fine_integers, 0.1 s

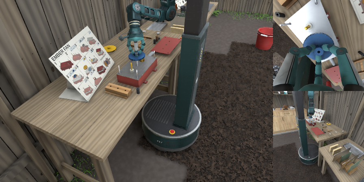R 155 276 973, 1 -1 -100, 49 -87 1, 23, tips 0 -19 153, 17 10 153, -17 10 152. Base. Camera -361 1184 1543, 39 -66 -64, -88 -46 -6
15500,27610,97251,30329,7871,51,2252,0,-1871,15253,1748,1009,15269,-1713,989,15165,0,0,0

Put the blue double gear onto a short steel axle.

15481,27664,96171,30441,7904,-1,775,0,-738,14748,250,11,14468,-500,310,14551,-1,0,-2
